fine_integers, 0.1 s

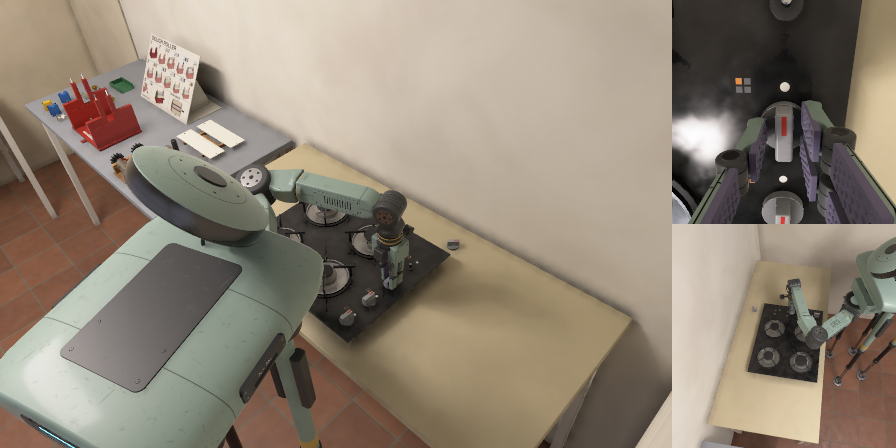R 553 -162 897, 0 1 -100, -32 -95 -1, 25. Base. Camera -347 -547 1972, 64 38 -66, 45 -89 -8
55293,-16220,89688,-30929,5096,-21,2465,0,0,0

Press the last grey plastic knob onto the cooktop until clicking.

55293,-16221,89666,-30921,5103,-1,2458,-4,-3,-1
